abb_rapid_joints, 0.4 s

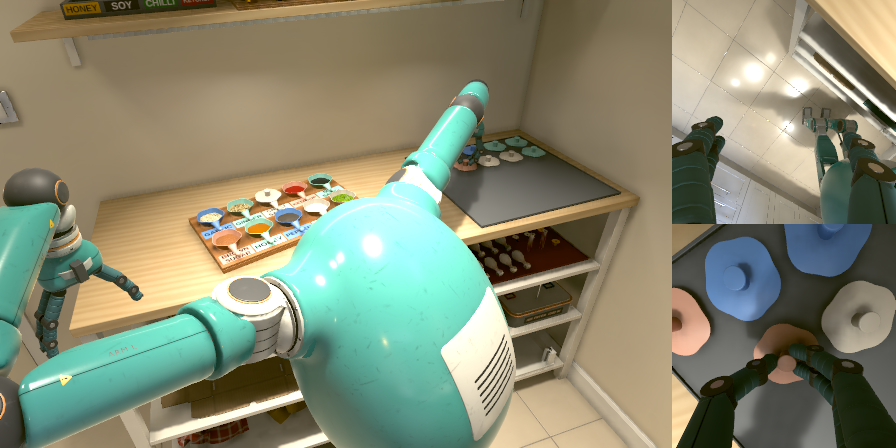R joints 77 113 -111 35 -28 78 -102, 208 -834 896, 3 0 -100, -85 -53 -2, 13, tips 0 -15 146, 12 13 147, -12 16 147. L joints 120 115 -62 127 -58 105 -45, 323 359 1056, 1 0 -100, 0 -100 0, 126, tips 0 75 145, 12 -74 147, -12 -74 147. Torso joints 391. Base. Camera -331 513 1578, 53 -64 -56, -78 -62 -4
T_ROB_R: MoveAbsJ [76.7,113.0,-110.6,35.1,-28.3,77.9,-102.0], vmax, fine, tool0;
T_ROB_R: g_MoveTo 12.6;
T_ROB_R: Set_thumb [0.0,-14.8,145.5];
T_ROB_R: Set_index [11.5,13.3,146.7];
T_ROB_R: Set_middle [-11.5,16.4,146.8];
T_ROB_L: MoveAbsJ [119.9,115.2,-62.3,127.0,-57.5,105.5,-44.6], vmax, fine, tool0;
T_ROB_L: g_MoveTo 126.1;
T_ROB_L: Set_thumb [0.0,75.1,145.4];
T_ROB_L: Set_index [11.5,-74.1,146.5];
T_ROB_L: Set_middle [-11.5,-74.1,146.5];
Set_torso [391.2];
Set_base [0.0,0.0,0.0];

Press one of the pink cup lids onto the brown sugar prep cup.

T_ROB_R: MoveAbsJ [78.8,120.4,-94.1,43.0,-45.8,83.9,-93.4], vmax, fine, tool0;
T_ROB_R: g_MoveTo 0.0;
T_ROB_R: Set_thumb [0.0,-4.0,140.7];
T_ROB_R: Set_index [11.5,6.3,143.7];
T_ROB_R: Set_middle [-11.5,6.6,143.5];
T_ROB_L: MoveAbsJ [119.9,115.2,-62.3,127.0,-57.5,105.5,-44.7], vmax, fine, tool0;
